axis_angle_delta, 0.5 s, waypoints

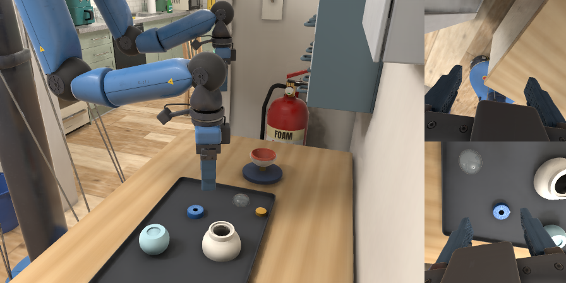R 446 -362 101, 0 0 -100, 0 -100 0, 72. L 516 129 169, 0 0 -100, 0 -100 0, 94. Base. Camera 421 -995 473, 5 91 -42, 100 -6 0

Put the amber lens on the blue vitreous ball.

right position: -10.9 -11.6 -2.9; rotation: 0.81 -0.56 0.14 0.3
left position: 0.0 0.0 0.0
base: 0.0 0.0 0.0
